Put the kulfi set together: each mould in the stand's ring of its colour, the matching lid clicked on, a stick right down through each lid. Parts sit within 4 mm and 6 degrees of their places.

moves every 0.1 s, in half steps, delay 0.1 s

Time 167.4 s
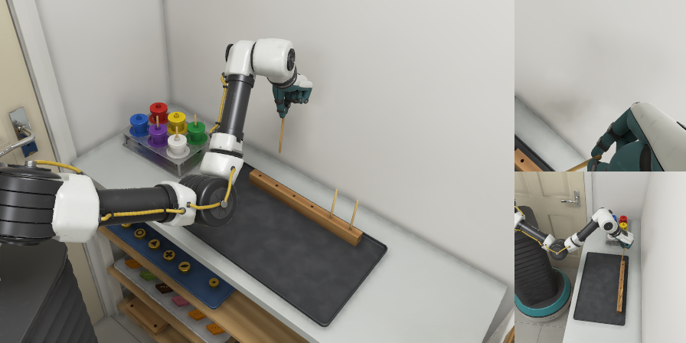C542 R522667488500600500551500586000t515539624i517555625m507545563r490542556l478542551e479666410

hold
B500500501
B500500508
B500500521
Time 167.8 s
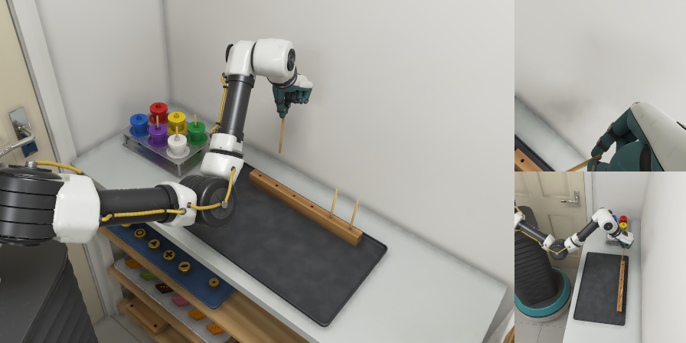C542 R521667489500600500550500586000t515539624i517555625m507545563r490542556l478542551e478666411

B500499535
B500499548
Rt502510496r499501500 B500499558
B501499566
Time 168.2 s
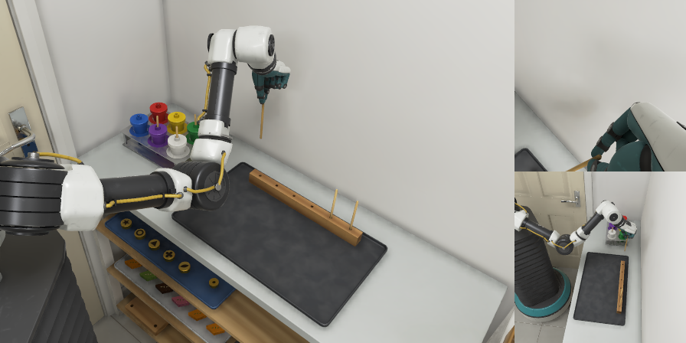C542 R504667508500600500538500592000t515539624i517555625m507545563r490542556l478542551e472666425

B501498571
B500498572
B500499569
B500499565
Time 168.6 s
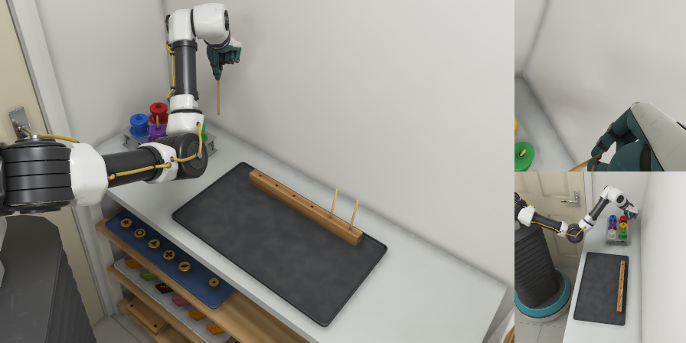C542 R472667533500600500517500598000t515539624i517555625m507545563r490543556l478542551e459666445

B500499556
B500499544
B501500531
B500500517
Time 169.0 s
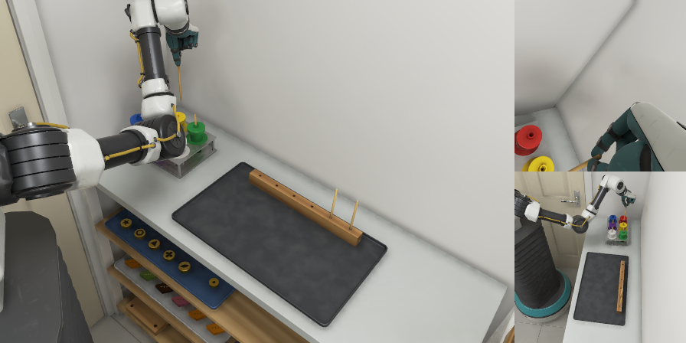C542 R448667545500600500503500600000t515539624i517555625m507545563r490543556l478542551e448666456

hold
hold
hold
hold
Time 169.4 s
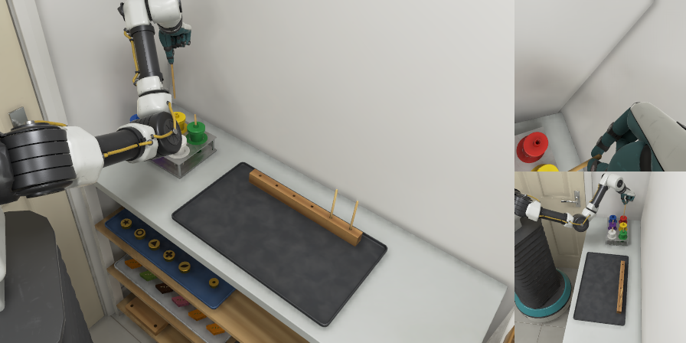C542 R447667546500600500502500600000t515539624i517555625m507545563r490543556l478542551e447666457

hold
hold
hold
hold
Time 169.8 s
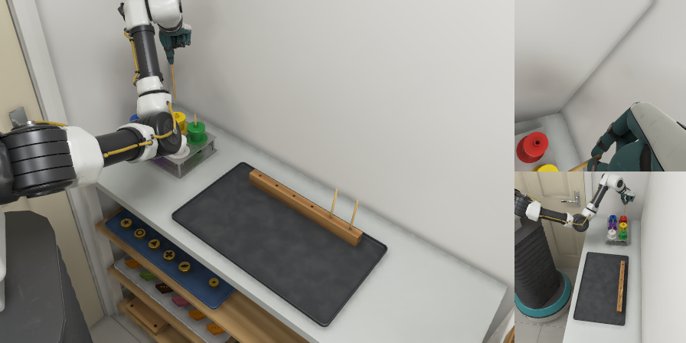C542 R446667546500600500502500600000t515539624i517555625m507545563r490543556l478542551e447666457

hold
R499512498
R499530498
R499540498
R501538497
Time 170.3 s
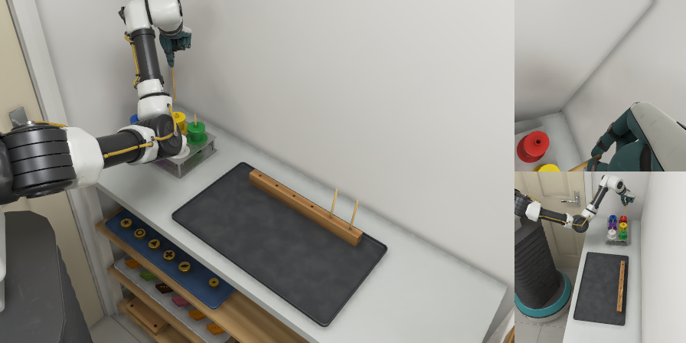C542 R447672546500600500502500600000t515539624i517555625m507545563r490543556l478542551e448669455

R500530496
R498518497
hold
hold
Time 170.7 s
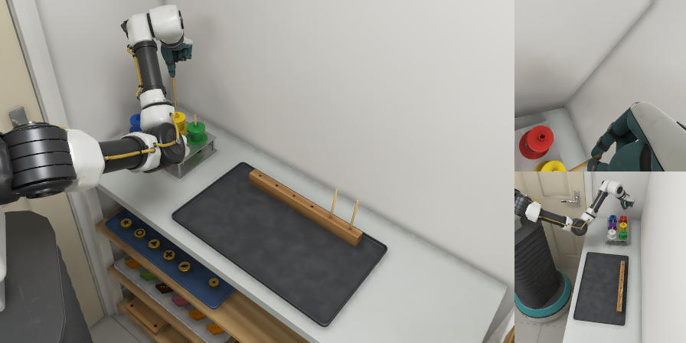C542 R447678546500600500502500600000t515539624i517555625m507545563r490543556l478542551e449671453

R498496497
hold
R500498496
R502506496508500502500
R501514494512500504500
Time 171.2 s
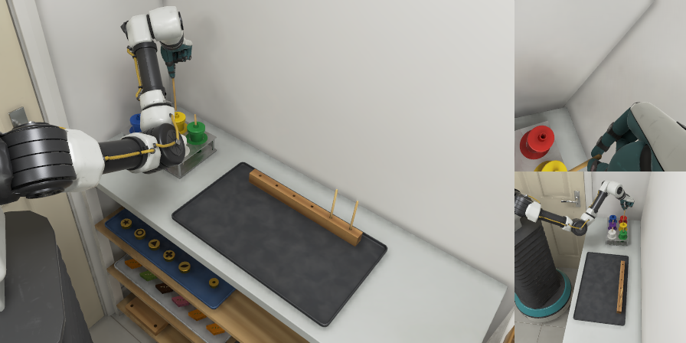C542 R447679546500600501502499600000t515539624i517555625m507545563r490543556l478542551e451672451

R501514494509500504500
R500510496
R496508498
R496506498t503510497
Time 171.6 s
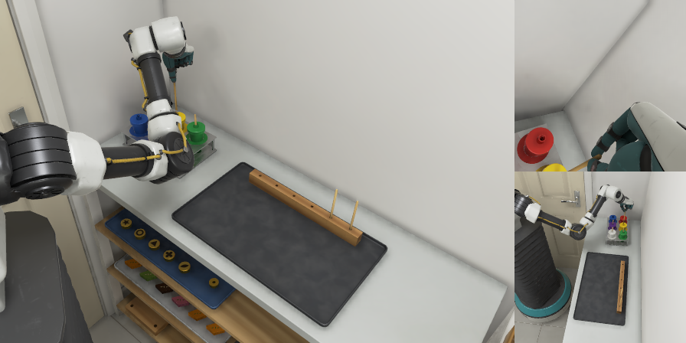C542 R447682546498600507502493600000t515539624i517555625m507545563r490543556l478542551e454674448

hold
R499498498
hold
hold
